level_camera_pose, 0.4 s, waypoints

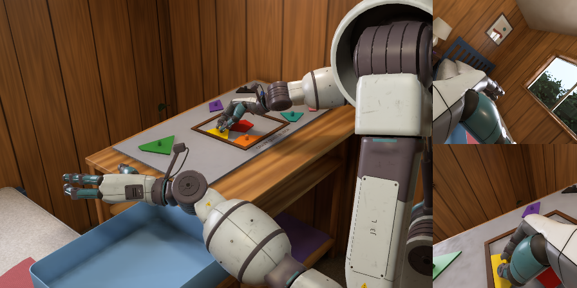R -11 828 1661, -71 65 -26, -30 5 95, 0, tips 21 43 153, 24 71 155, 9 56 79. L -310 627 1020, -66 18 73, 75 16 64, 119, tips 21 14 152, 30 -130 154, 6 -130 154. Base. Camera 865, -2 48 88, 100 4 0
R497707665429565474470505595000t500500500i500500500m500500500 L422657505434518573575516564119t500500500i500500500m500500500 B500500500

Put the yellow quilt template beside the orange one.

R498707665429565475471505595000t502511496i502489496
